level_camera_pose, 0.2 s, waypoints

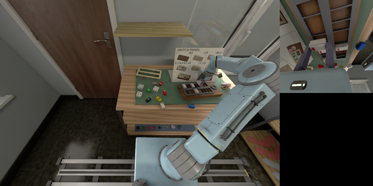R 502 533 548, -1 100 0, 12 0 -99, 41. Base. Camera 637, 0 77 64, 100 0 0
R626633387499600500512500401041 B500500500

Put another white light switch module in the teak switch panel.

R626634387499600500512500401032
